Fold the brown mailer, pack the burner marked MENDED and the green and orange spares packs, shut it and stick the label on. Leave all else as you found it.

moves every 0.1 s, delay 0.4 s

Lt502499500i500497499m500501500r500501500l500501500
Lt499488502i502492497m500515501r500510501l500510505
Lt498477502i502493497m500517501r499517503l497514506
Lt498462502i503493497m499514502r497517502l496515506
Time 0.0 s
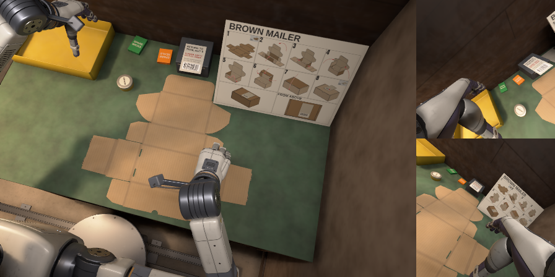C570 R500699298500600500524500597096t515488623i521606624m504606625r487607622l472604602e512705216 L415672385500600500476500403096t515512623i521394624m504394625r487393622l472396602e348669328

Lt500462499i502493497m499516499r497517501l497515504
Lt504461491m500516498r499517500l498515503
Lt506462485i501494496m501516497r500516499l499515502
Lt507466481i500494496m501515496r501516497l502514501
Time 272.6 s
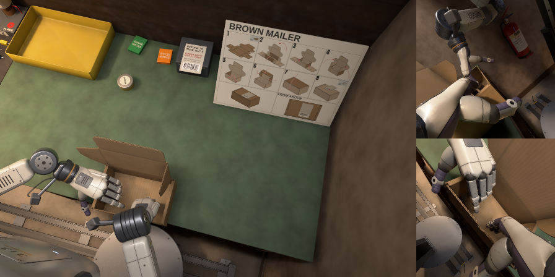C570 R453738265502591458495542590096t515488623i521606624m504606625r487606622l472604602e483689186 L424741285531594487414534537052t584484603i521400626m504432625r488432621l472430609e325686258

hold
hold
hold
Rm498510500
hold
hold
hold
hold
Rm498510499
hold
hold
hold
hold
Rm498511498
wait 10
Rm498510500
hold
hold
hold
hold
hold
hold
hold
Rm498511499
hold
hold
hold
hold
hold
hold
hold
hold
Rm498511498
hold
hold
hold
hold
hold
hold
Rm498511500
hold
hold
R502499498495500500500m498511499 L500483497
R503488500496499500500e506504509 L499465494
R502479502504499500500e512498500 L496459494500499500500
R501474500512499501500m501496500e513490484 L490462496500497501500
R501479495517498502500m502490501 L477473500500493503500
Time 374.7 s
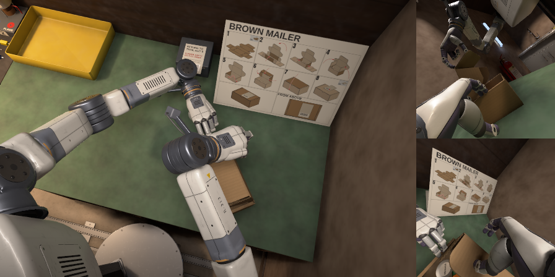C570 R514689312507600504586492551062t515508624i524585625m506586625r490540566l479539560e520666223 L498732333526573437472568567074t515498624i524409625m507409625r490459566l478461559e420693335

R505517503e505492498
R504512502500500501500t500504501e503495499
Rt500506501
Rt500508501
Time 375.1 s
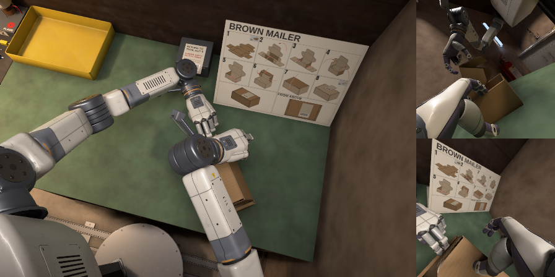C570 R515695312504600503586495551064t515506624i524585625m506586625r490540566l479539560e523662222 L498732333526573437472568567074t515498624i524409626m506409625r490459566l478461559e420693335

hold
Rt499509500 Lm500507499
Rt499509500
R502504501t500503500i500496500m500496500
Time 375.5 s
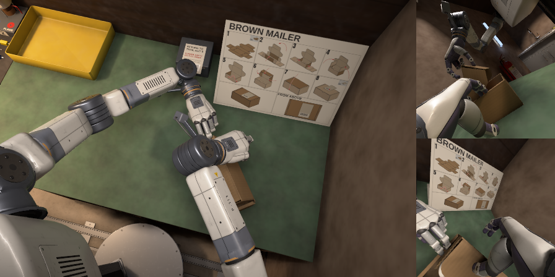C570 R516699312502600502586497551067t515503624i524585625m506586625r490540566l479539560e524660221 L498732333526573437472568568074t515498624i523409626m506409625r490459566l478461559e420693335

R498506499t500507500i499495500m500497500r500500499l500500499e501500499 Li500507500
R493509497m500497500r500500498l500500498e502497499 L500507501
R490511496500500498500t500507500r500500497e502496499
R489513496l500500498
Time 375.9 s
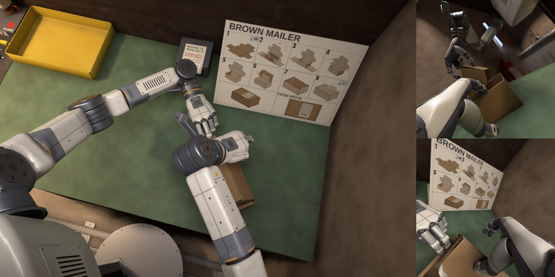C570 R516699312502600502586497551064t515506624i524585625m506586625r490540566l479539560e524660221 L498732333526573437472568568074t515498624i523409626m506409625r490459566l478461559e420693335

R489515497501500498500
R489517497r500500499 Lm500508500
R491517497501500498500l500500499 Li500507501
R492516497r500501499
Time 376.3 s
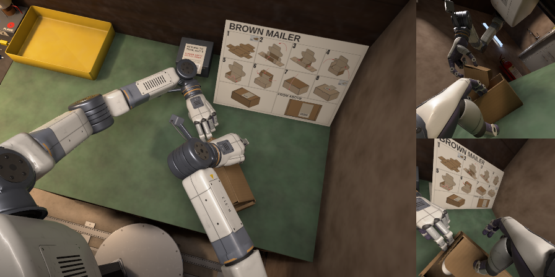C570 R512701311503600502586496551058t515508624i523581625m506582625r490540564l479539558e525658221 L498732333526573437472568568074t515498624i524409625m506408625r490459566l478461559e420693335

R496511499
hold
Lm501508501
Rr500500499
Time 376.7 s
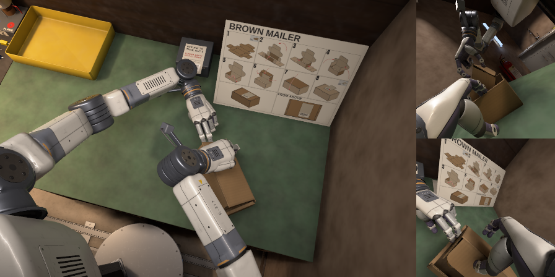C570 R507707309505600503586494551058t515508624i523580625m506582625r490540563l479539557e524662221 L498732333526573437472568567074t515498624i524408625m506408625r490459566l478461559e421693335

R502503501
R499508500 Lm500508500
R497515499
R496518499501500499500
R496518499501500498500t500507500i500499500m500499500l500501499
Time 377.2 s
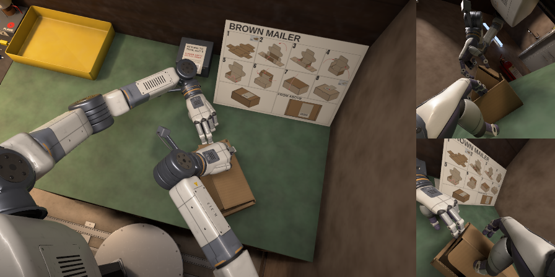C570 R506709308505600503586494551059t515507624i523580625m506582625r490541562l478539556e523663221 L498732333526573437472568567074t515498624i524408625m507408626r490459566l478461559e421693335

R495516496501500497500t500509500r500500499e493518495
R493513494502500496500t500514500i500495500m500495500l500501499e491523493 L499506501i500508500
R491510491503500495500t500515499i500494500m500494499r499501498l501500499e493520492 L497501506
R490508490503500495500t499502500i501502500m500501500r500499505l501499504e493519492 L495494512m500508499
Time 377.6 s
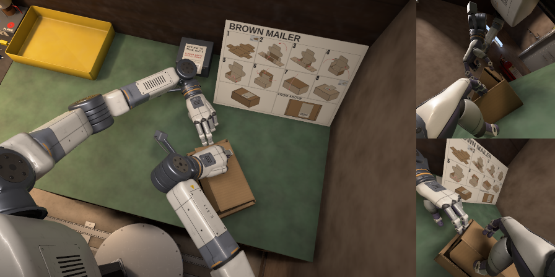C570 R503714307506600504586493551059t515507624i523580625m506582625r490541561l478539556e522666221 L498732333527573437472568567074t515498624i524409625m507408626r490459566l478461559e421693335

R488509491502500495500t498499500i500504500e489522493 L494488516
R487511493502500496500t498497500i500504500m500503501l500499504e486524493 L494483517i500497500m500500499
R487513494502500497500e484524493 L494482516i500493500m500494500
R489514495501500498500i500500501e484523493 L494483515m500493501
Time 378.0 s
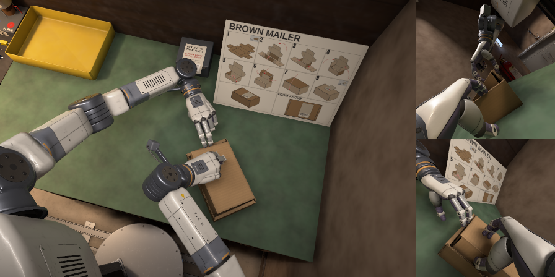C570 R500719304512599508585486550049t517515624i523578625m506579625r490541560l479540555e519673218 L497732334526573437472568568071t515498624i524413625m507410626r490459566l478461559e420693336

R493513497501500498500i500499500m500497500e487519494 L496490509
R496510499e490514495
R499506500m500497500
Rm500497500
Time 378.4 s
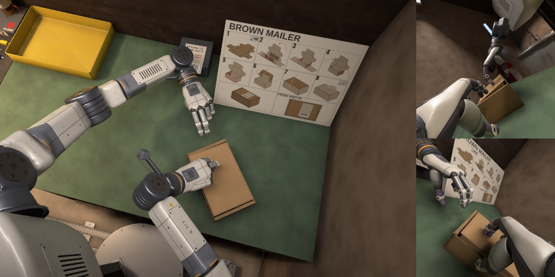C570 R495723301517598510584480550056t515512624i524582625m506584626r490540566l479539559e514683215 L494725341526574438471567568071t515498624i524411626m507412625r490459566l478461559e419690339

Rm500496500
hold
R500501500t500497500i500503500m500499500 L499500502500499500500t500494500i500506500m500506500
R499492500 L492498507500493499500t500488500i500512500m500512500
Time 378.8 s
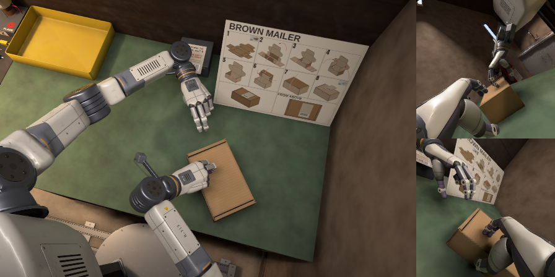C570 R494726301519598511584478550055t515512624i524581625m506583625r490540566l479539559e510688213 L494723342525574438471567568073t515498624i524409625m507409626r490459566l478461559e418688340

R500482499 L484495512499486499500t500488500i500512500m500512500
R501476498499499501500m500501500 L479493515499482498500t500489500i500512500m500512500
R504477496498496502500 L479492516499481498500t500490500i500505500m500506500
R512484491496491503500m500502500 L480493515499481498500i500505500m500506500
R519490485494487504500m500501500e524486478 L481493514498481498500t500498500i500504500m500504500
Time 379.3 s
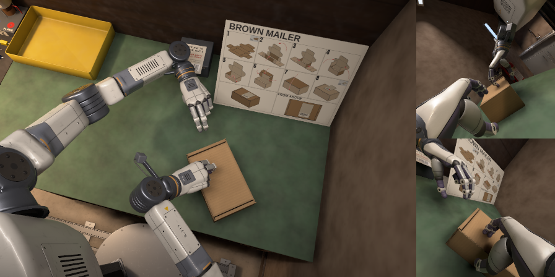C570 R494725301518598511584478550057t515510624i524583625m506583625r490540566l479539559e510688213 L493723344528574439469567567063t515492625i524415626m506414626r490459566l478461559e415689340

R522493482493485505500e527484472 L482493514498482499500i500501500m500502500
R522493481493484505500 L481493515499482499500t500495499i500503499m500504499r500500499l501500499
R521494481493484505500 L481494515499482498500t499500500i500501500m500501500r500500501l501500500e462497487
R521494481493484505500 L480493514499481498500t500496499i500503500m500503499r500501500
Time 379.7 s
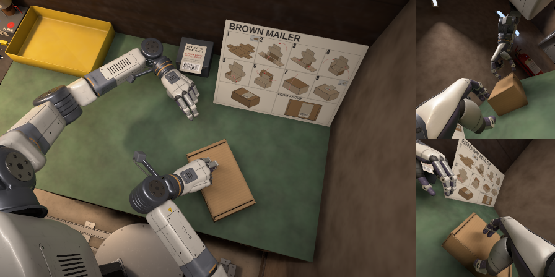C570 R496716299515598509581482556059t515510624i524584625m506584625r490540566l479539559e515685211 L484720351545572448454569556039t515480625i524425626m506425626r490459566l478461559e396690338

R522494482493484505500 L481493514499481499500t500501500i500500501m500499500r500500501l500500501
R522494482493484505500 L481493514499482499500
R522494482493484505500 L482493514499482498500i500499500
R522495481493484505500 L482494514499481498500
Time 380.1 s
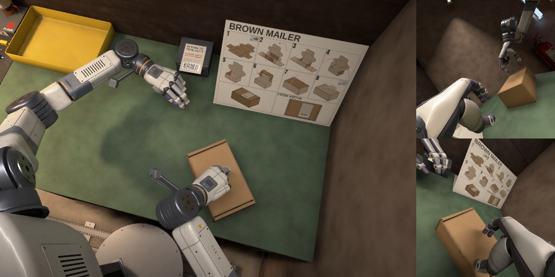C570 R505714291507600501567494574059t515509624i524584625m506584625r490540566l479539559e526678199 L477717357559570461442571540033t515477624i524429625m506430625r490459565l479461559e379689333

R522494481493484505500 L484495514499481498500
R521494482492484505500e510480483 L487497513499482498500e483503478
R521494482492484505500e509481486 L493500511500482498500
R520495484493485505500e506486488 L499504510501482498500
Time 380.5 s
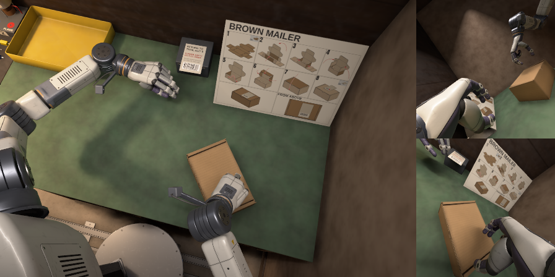C570 R514711283501600491547507588059t515509624i524584625m506584625r490540566l479539559e533671188 L469713364569569478435573522033t515478624i524429626m506429625r490460566l479461560e366690325

R513497489496491504500e503492492 L504507508501481498500
R505499496 L508509507501481497500
R501500499500499500500 L509511506501482497500
L509510507502482498500
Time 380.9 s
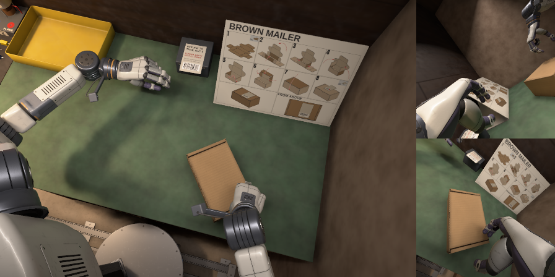C570 R523708274497598480525520595059t515509624i524584625m506584625r490540566l479539559e537664180 L464712370574567497433575503034t515478624i524429626m506429625r490459566l479461560e359691315

L510510507502481498500
L511510506501481497500
L511510506501482497500
L510510507502482498500
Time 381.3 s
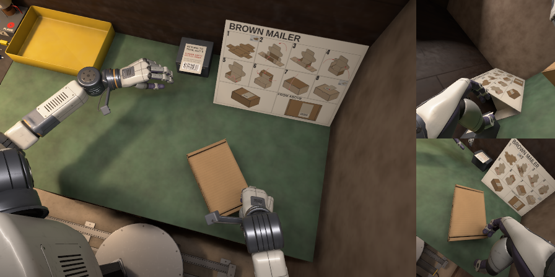C570 R526707271496597477516524596059t515509624i524584625m506584625r490540566l479539559e538662178 L466715374575564518438577487034t515478624i524429626m506429625r490459566l479461560e361698305

L510511507502481498500
L511510507501481497500
L511510507501482497500
R500501500 L511510508502482498500
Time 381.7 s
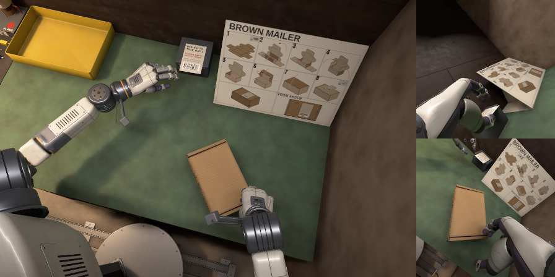C570 R527707272496597477516524596059t515509624i524584625m506584625r490540566l479539559e538662178 L470719378569561539446579472034t515478624i524429626m506429625r490459566l479461560e367705295

L511510508502481498500e569515458
L511509506501483498500
L507507503500489499500
hold
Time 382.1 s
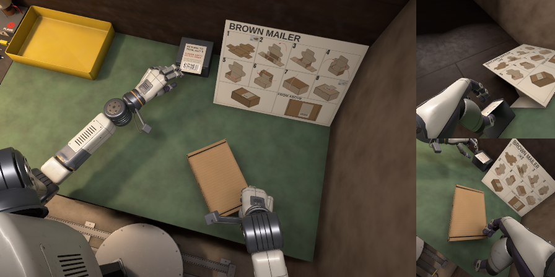C570 R526707272496597477516524596059t515509624i524584625m506584625r490540566l479539559e538662178 L474723382558557558459582461034t515478624i524429626m506429625r490459566l479461560e383714283

hold
hold
hold
hold
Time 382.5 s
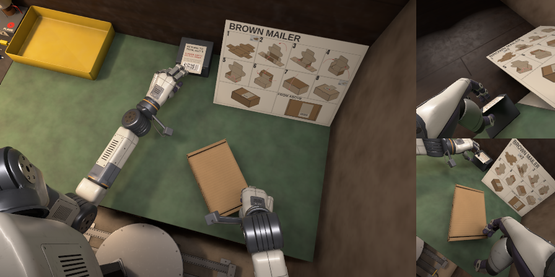C570 R527708272496597477516524596059t515509624i524584625m506584625r490540566l479539559e538662178 L478727385545555570470584454034t515478624i524429626m506429625r490459566l479461560e409718269

R500499499 L501499499
hold
R499499499
hold
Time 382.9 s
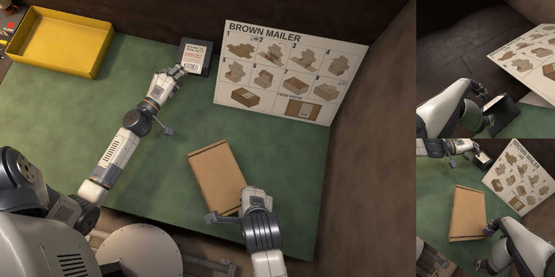C570 R526708272496597477516524596059t515509624i524584625m506584625r490540566l479539559e538662178 L477727385544555571471584453034t515478624i524429626m506429625r490459566l479461560e410717269

hold
L506502509e507500508
L511505517e513500516
L513506520e514500519
